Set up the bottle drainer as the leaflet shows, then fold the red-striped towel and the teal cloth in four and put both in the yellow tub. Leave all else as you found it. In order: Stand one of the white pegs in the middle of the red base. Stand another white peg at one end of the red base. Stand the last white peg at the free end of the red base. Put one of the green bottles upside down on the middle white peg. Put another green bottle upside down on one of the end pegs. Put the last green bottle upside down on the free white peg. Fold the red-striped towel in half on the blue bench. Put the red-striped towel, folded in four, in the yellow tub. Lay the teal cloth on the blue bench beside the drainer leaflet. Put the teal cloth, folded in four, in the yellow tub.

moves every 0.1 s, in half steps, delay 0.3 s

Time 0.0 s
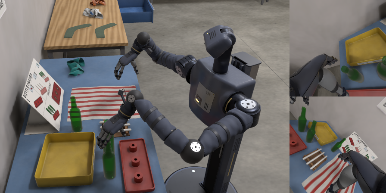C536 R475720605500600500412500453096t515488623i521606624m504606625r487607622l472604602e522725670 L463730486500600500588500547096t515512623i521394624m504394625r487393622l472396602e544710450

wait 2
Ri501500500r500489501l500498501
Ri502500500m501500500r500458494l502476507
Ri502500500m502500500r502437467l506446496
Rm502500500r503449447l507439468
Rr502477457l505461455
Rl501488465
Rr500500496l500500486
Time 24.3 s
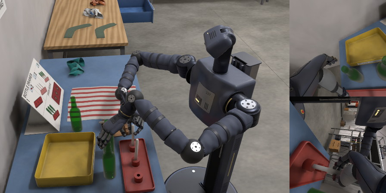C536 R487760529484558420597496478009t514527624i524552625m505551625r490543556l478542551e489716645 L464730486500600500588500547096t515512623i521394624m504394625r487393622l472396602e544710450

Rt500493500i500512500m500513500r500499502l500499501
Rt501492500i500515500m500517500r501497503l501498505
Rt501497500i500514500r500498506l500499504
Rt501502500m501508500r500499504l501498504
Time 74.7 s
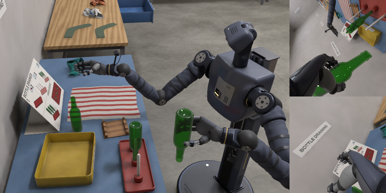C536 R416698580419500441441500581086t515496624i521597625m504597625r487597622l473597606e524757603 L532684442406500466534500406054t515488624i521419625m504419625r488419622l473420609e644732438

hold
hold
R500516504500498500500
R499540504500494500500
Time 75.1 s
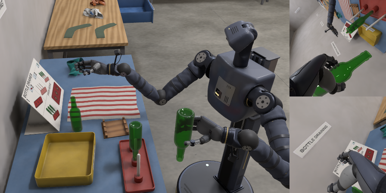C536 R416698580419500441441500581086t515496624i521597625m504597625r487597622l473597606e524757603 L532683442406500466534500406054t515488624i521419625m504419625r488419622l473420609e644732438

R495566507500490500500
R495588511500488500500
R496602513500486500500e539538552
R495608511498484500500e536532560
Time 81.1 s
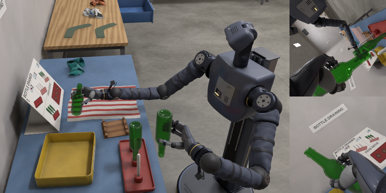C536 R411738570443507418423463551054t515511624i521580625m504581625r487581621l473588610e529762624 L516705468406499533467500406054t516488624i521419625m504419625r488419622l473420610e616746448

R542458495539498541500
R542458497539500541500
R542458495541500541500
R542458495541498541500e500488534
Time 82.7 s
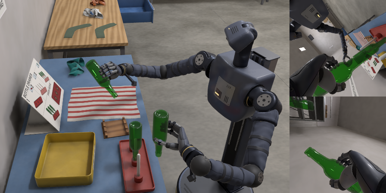C536 R447702568424514436529419449054t516511625i520580626m504581625r487580621l473588610e530747657 L515708471409500541459499409054t516488624i521419625m504419625r488419622l473420610e610745450

R542460497541500541500t498525496m501493499e498432536
R542460497541498541500
R540460497539498540500
R538462497537500538500
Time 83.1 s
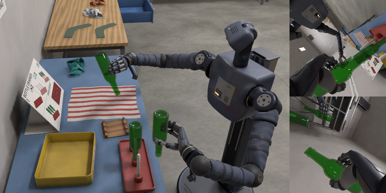C536 R456693567421508440550451428054t516511625i520580626m504581625r487580621l473588610e529732667 L514708471409500541459499409054t516488624i521419625m504419625r488419622l473420610e610745450

R530470498530500531500
R522478499521500522500
R512488499511500511500
hold
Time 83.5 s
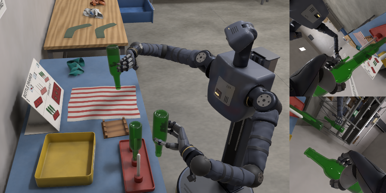C536 R464685566419502441559490420054t515511624i520580626m504581625r487581621l473588610e529717673 L515708471409500541459499409054t516488624i521419625m504419625r488419622l473420610e610745450

hold
hold
L485502508
L467504514e479494507
L454506522e469492510
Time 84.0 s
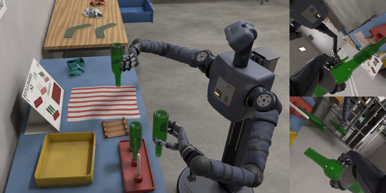C536 R466683566419500441559500419054t515511624i520580626m504581626r487581621l473588610e529714674 L514708471409500541459499409054t516488624i521419625m504419625r488419622l473420610e610745450

L446508523
L443510525502500500500
L445510525
L454506522
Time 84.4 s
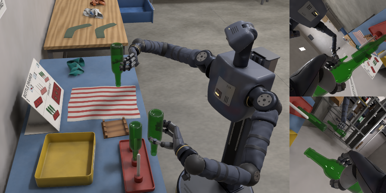C536 R466683566419500441559500419054t515511624i520580626m504581626r487581621l473588610e529714674 L508709473409500541459499409054t516488624i521419625m504419625r488419622l473420610e605744451

L466504516
L481502508
hold
hold
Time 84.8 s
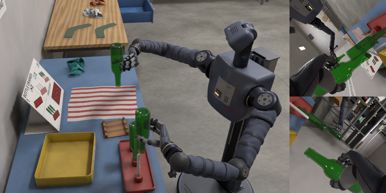C536 R466683566419500441559500419054t515511624i520580626m504581626r487581621l473588610e529714674 L496711478409499542458500409054t516488624i521419625m504419625r488419622l473420610e596742456

hold
hold
hold
L502498500
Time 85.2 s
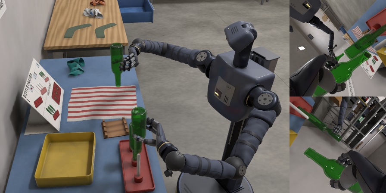C536 R466683566419500441559500419054t515511624i520580626m504581626r487581621l473588610e529714674 L493712479409500541459500409054t516488624i521419625m504419625r488419622l473420610e594742457

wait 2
L502510500
L502522500500500502500
L500530502
L500530502500500502500t498476496
L502530500
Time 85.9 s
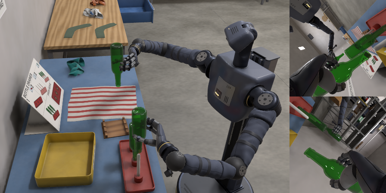C536 R466683566419500441559500419054t515511624i520580626m504581626r487581621l473588610e529714674 L494712479409500541459500409054t516488624i521419625m504419625r488419622l473420610e594742457

L502528500
L500518500
hold
hold
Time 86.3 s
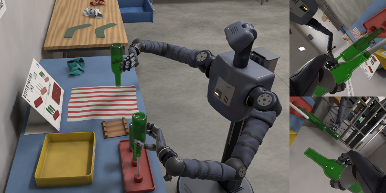C536 R466683566419500441559500419054t515511624i520580626m504581626r487581621l473588610e529714674 L494719479409498541459500409054t515488624i521419625m504419625r488419622l473420609e595746459

L502498502
hold
L502500500
L500514500e506502497
L500532500e510508501
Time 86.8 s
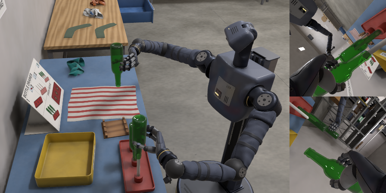C536 R466683566419500441559500419054t515511624i520580626m504581626r487581621l473588610e529714674 L493722479409498541459500409054t515488624i521419625m504419625r488419622l473420609e596747459

Ri501487498m500493498r501498501 L502548500
L502558502
L500560502
L500560500
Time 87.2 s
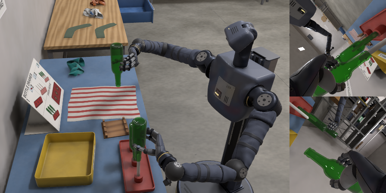C536 R466683566419500441559500419054t515511624i520580626m504581625r487581621l473588610e529714674 L493727479409498541459500409054t515488624i521419625m504419625r488419622l473420609e597748459

L502558500t500476496m500508498
L502554500
L502542500
L500532502
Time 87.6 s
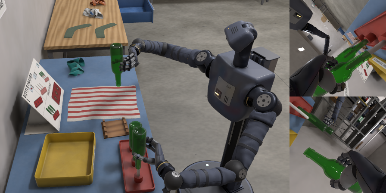C536 R466683566419500441559500419054t514511624i522580625m504581625r488581622l473588610e529714674 L493740479409498541459500409054t515488624i521419625m504419625r488419622l473420609e598752462

L500526502
L502524500
Rt501524496i499487498r499497499 L502514500
hold
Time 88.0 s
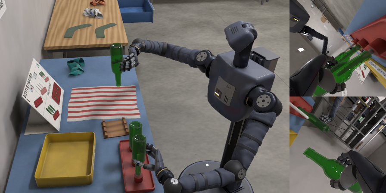C536 R466683566419500441559500419054t514511624i522580625m504581625r488581622l473588610e529714674 L493750480409498541459500409054t515488624i521419625m504419625r488419622l473420609e599755465

hold
Lt500481498i500509499m500506499
Lt500494500i500503500m500502500r500501500
Lt500501500i500499500m500499500r500499500l500499500
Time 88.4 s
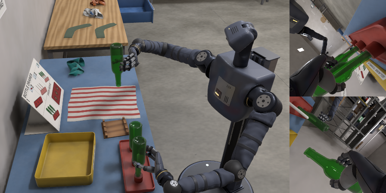C536 R466683566419500441559500419054t515511624i521580625m504581625r487581622l473588610e529714674 L493752480409498541459500409054t515488624i521419625m504419625r488419622l473420609e599756466

Lt500502500i500498500m500498500r500497500l500497500
Lt500502500i500496500m500496500r500496500l500497500
Lt500503500i500496500m500496500r500495500l501498500
Lt500509500i500491500m500491500r500491500l500492499
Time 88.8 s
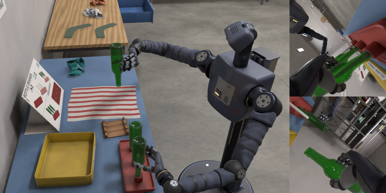C536 R466683566419500441559500419054t515511624i521580625m504581625r487581622l473588610e529714674 L493752480409498541459500409057t515490624i521418625m504418625r488418622l473419610e599756466

Lt500508500l500492499
Lt500505500
Ll500496499
R502500500500498500500 L504500498
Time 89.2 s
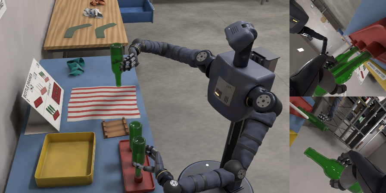C536 R466683566419500441559500419054t515511624i521580625m504581625r487581622l473588610e529714674 L494752480409498541459500409070t515496625i521411625m504411625r488410622l473412609e599756466

R507508489500494500500 L519498492
R513518476500488500500 L536496483
R523532459500480500500 L549496476
R529542444500472502500 L555490469502498498500
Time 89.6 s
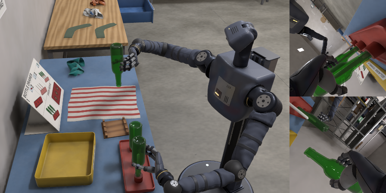C536 R466683566420500440560500420054t515511624i521580625m504581625r487581622l473588610e529714674 L494752479409498541459500409076t515499624i521408625m504408625r488407622l473408608e599756465

R532552434500468500500 L539466459503490494500
R534556429500464500500 L518440451506484487500
R535558427502462500500 L499420446510478481500
R535556427502464500500 L489406441513472478500
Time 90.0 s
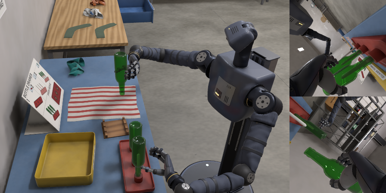C536 R472691555432500427573500432054t515511624i521580625m504581625r487581622l473588610e525722668 L505750473408499539461501408076t515499624i521408625m504408625r488407622l473407608e608758462

R534552431500466500500 L485402441513470478500e503454459
R531546440500470500500 L484400439513470478500
R523536455500478500500 L484400439513470478500
R516524470500484500500 L483400442513470478500
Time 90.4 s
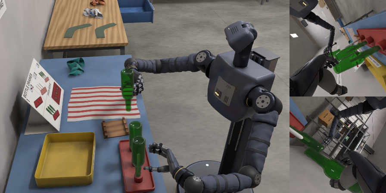C536 R480704539454501411589500454054t515511624i521581625m504581625r487581622l473588610e519734653 L504732460403511522479513403076t515499624i521408625m504408625r488407622l473407608e612754456

R508512485 L483400442511470476500
L482400440511470476500
L485400441513470478500
L489402441515468476500e479404476
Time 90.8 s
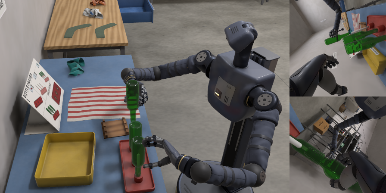C536 R486712529469500405595500469054t515511624i521581625m504581625r487581622l473588610e517740642 L500711446404527502505524403076t515499624i521408625m504408625r488407622l473407608e610740447

L494404438517464472500
L505406441521460471500
L518420449523458471500
L531438456522458469500
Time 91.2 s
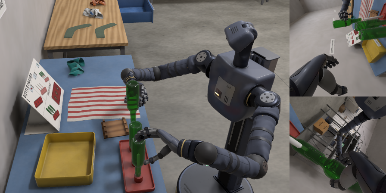C536 R486712529469500405595500469054t515511624i521581625m504581625r487581622l473588610e517740642 L497690432412545484532531410076t515499624i521408625m504408625r488407622l473407608e605721441

L546458466525458471500
L560478477527456473500
L573500489529458472500
Rt499524496m500493499r501497500 L587516499529458474500
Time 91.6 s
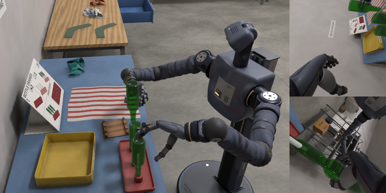C536 R486712529469500405595500469054t515511624i521581625m504581625r487581622l473588610e517740642 L503674420433567469565533432076t515499624i521408625m504408625r488407622l473407608e603702440

L594534509527460476500
R502498500 L599546516528464480500
L597554520526466483500e586520481
L595558522524470483500e589514485
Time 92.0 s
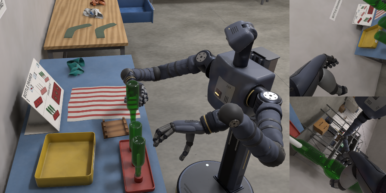C536 R486712529469500405595500469054t515511624i521581625m504581625r488581622l473588610e517740642 L521676419458585468588529464076t515499624i521408625m504408625r488407622l473407608e613697436

L594558525524472483500
L594558525524470483500
L593558523524470485500
L593558523524472485500
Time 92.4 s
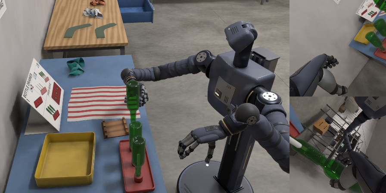C536 R486712529469500405595500469054t515511624i521581625m504581625r488581622l473588610e517740641 L543689423477594476597522492076t515499624i521408625m504408625r488407622l473407608e632702432

L589554521522474485500
L581550520520474485500
L562538516517480488500
L544526511511488493500
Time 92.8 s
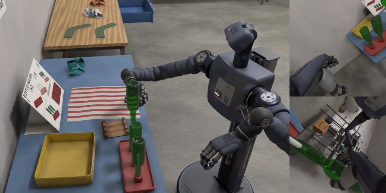C536 R486712529469500405595500469054t515511624i521581625m504581625r488581622l473588610e516740641 L564702429492599490598510518076t515499624i521408625m504408625r488407622l473407608e653704434

L523514503505494495500
hold
L500500500
hold
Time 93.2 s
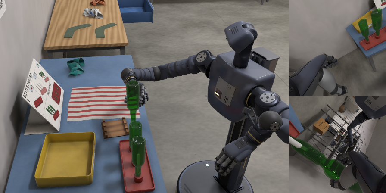C536 R486712529469500405595500469054t515511624i521581625m504581625r488581622l473588610e516740641 L577710433500600499595501531076t515499624i521408625m504408625r488407622l473407608e669701438

R500500500
R502510502
R502522502
R500528500
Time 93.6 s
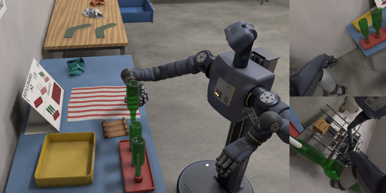C536 R486712529469500405595500469054t515511624i521581625m504581625r488581622l473588610e516741642 L577710433500600500595500531076t515499624i521408625m504408625r488407622l473407608e670701439

R500530500
R500530500
R500526500
R502516500
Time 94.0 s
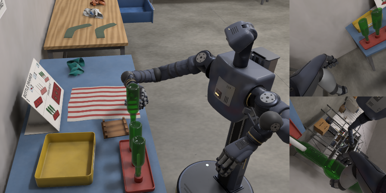C536 R486717529469500405595500469054t515511624i521581625m504581625r488581622l473588610e518742642 L577710433500600500595500531076t515499624i521408625m504408625r488407622l473407608e670701439

hold
hold
hold
R500516502
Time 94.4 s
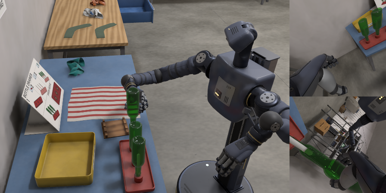C536 R486722529469500405595500469054t515511624i521581625m504581625r488581622l473588610e519745642 L577710433500600500595500531076t515499624i521408625m504408625r488407622l473407608e670701439

R500534502
R500548500
R500556500
R500560500
R500560500
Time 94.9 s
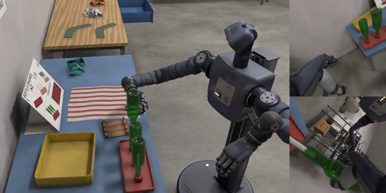C536 R486725529469500405595500469054t515511624i521581625m504581625r488581622l473588610e521746643 L577710433500600500595500531076t515499624i521408625m504408625r488407622l473407608e670701439

R500560500
R500556500
R500544500
R502532500
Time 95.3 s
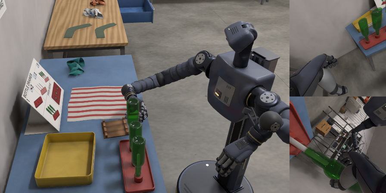C536 R486738529469500405595500469054t515511624i521581625m504581625r488581622l473588610e524752642 L577710433500600500595500531076t515499624i521408625m504408625r488407622l473407608e670701439

R500526500
R500522500
R500514500
hold
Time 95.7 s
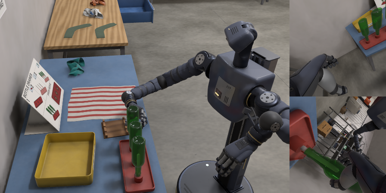C536 R486749529469500405595500469054t515511624i521581625m504581625r488581622l473588610e527755641 L577710433500600500595500531076t515499624i521408625m504408625r488407622l473407608e670701439

hold
hold
Lt500501500i499498500m500505499r500501500
Lt500505500i498493500m500526491r500517497l500506502
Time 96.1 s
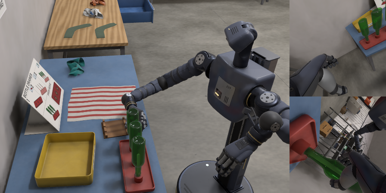C536 R486752529469500405595500469054t515511624i521581625m504581625r488581622l473588610e528757641 L577710433500600500595500531076t515499624i521408625m504408625r488407622l473407608e670701439

Lt500510499i496489499m501541473r501544480l503532499
Lt500511499i495490499m502539457r502547460l507553478
Li496494499m502521463r502531450l505544454
Li498498499m501507478l503519457
Lt500501500m500502491r501502485l499500476
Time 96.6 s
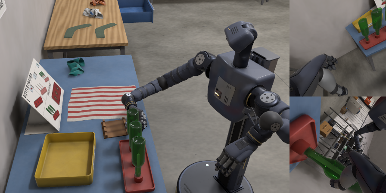C536 R486752529469500405595500469054t515511624i521581625m504581625r488581622l473588610e528757641 L577710433500600500595500531072t515504624i519401625m504434615r488429617l474419611e670701439

Lm500501496r500500496l499497492
Rt501523496m501493499r499497500 Ll500499497
Rt500511499i499494500m500497500r500499500 Lr500500499l501500498
Rt500499500i500501500m499500500r501500500l500501500
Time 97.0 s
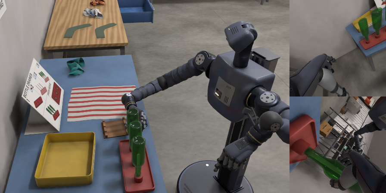C536 R486752529469500405595500469054t515511624i521581625m504581625r488581622l473588610e528757641 L577710433500600500595500531071t515512623i515395624m506456576r490460568l479462564e670701439

Rt500499500i500502500m500502500r501502500l500502499 Ll500500499
Rt500498500i500503500m500503500r500503500l500503499 Ll500500499
Rt500497500i500503500m500504500r500505500l500504499
Rt500492500i500508500m500508500r500509500l500507497
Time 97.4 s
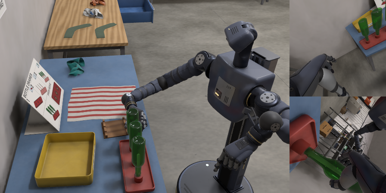C536 R485752529469500405595500469057t515510624i521582625m504582625r488581622l473589609e528756641 L577710433500600500595500531072t515512623i515395624m506456575r490460566l479461561e670701439

Ri500508500m500508500r500509500l500506497
Rr499506500l499504498
Rl499502499
Rl499501500
